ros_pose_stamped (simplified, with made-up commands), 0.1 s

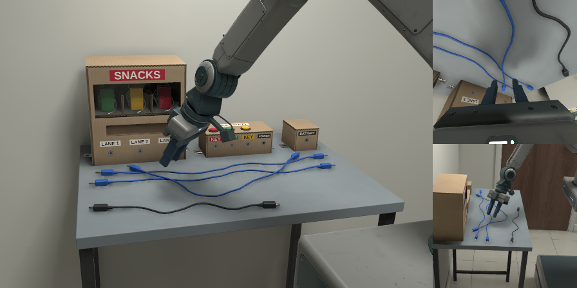R 641 306 63, 34 36 -87, -73 68 0, 32. Camera -286 460 441, 90 -26 -34, -26 -96 3
pose: {position: {x: 0.6407, y: 0.3056, z: 0.0627}, orientation: {x: -0.385, y: 0.887, z: 0.103, w: 0.235}}
gripper: {position: 0.0323}

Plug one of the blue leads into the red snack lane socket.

pose: {position: {x: 0.6869, y: 0.3457, z: 0.0625}, orientation: {x: -0.350, y: 0.901, z: 0.091, w: 0.241}}
